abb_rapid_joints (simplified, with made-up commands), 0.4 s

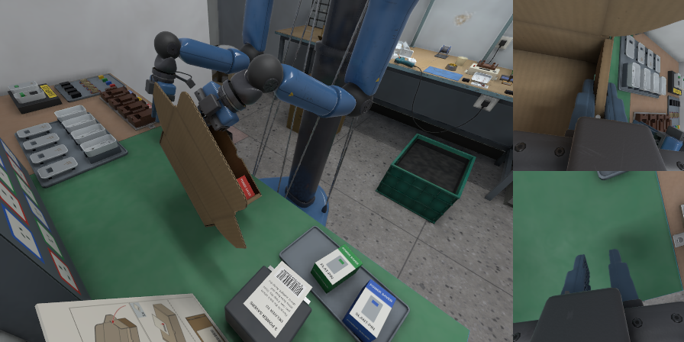R joints 1 0 110 0 -90 -1, 502 -225 121, 34 0 -94, -1 -100 0, 26. L joints -11 -6 122 18 -65 29, 529 62 231, 69 -42 -59, 3 -80 60, 13. Torso joints 718. Base. Camera 708 524 542, -49 -55 -67, -78 62 6
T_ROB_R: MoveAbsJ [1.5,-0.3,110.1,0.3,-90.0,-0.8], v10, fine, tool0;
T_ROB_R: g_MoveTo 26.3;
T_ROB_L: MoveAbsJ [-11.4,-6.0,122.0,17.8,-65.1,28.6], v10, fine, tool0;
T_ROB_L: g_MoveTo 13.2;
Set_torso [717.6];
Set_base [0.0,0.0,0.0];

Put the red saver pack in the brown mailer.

T_ROB_L: MoveAbsJ [-26.8,-1.5,110.9,-2.4,-61.7,38.2], v300, fine, tool0;
T_ROB_L: g_MoveTo 8.8;
